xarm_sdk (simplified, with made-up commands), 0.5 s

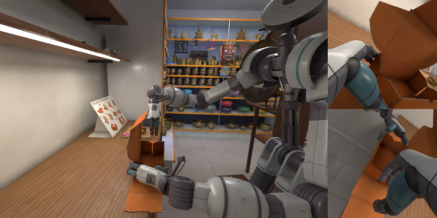R 660 -146 967, -1 -11 -99, 5 99 -11, 50, tips 21 23 153, 30 93 155, 6 93 154. L 671 144 890, 7 -93 -37, -100 -4 -8, 119, tips 19 21 147, 31 -140 146, 7 -138 151. Base. Camera 601 792 1316, 1 -98 -22, -100 -2 3
right.set_servo_cartesian([660.5, -146.4, 966.5, -173.8, -0.1, 177.1])
right.set_gripper_position(356)
right.move_thumb(21.1, 22.8, 153.2)
right.move_index(30.1, 93.3, 154.5)
right.move_middle(5.7, 92.8, 154.2)
left.set_servo_cartesian([670.6, 144.4, 890.3, -167.2, -67.8, -99.6])
left.set_gripper_position(850)
left.move_thumb(18.9, 20.7, 146.9)
left.move_index(31.2, -139.6, 145.5)
left.move_middle(7.0, -137.7, 150.7)
base.move(0.0, 0.0, 0.0)

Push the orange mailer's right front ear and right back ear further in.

right.set_servo_cartesian([665.3, -110.2, 911.2, -170.0, -0.1, 180.4])
right.set_gripper_position(355)
right.move_thumb(21.0, 22.8, 153.1)
right.move_middle(5.7, 93.4, 154.3)
left.set_servo_cartesian([670.6, 144.3, 889.3, -168.0, -67.7, -98.9])
left.move_thumb(17.5, 12.7, 148.9)
left.move_index(31.3, -132.1, 148.2)
left.move_middle(5.8, -128.6, 152.0)
base.move(0.0, -0.1, 0.0)
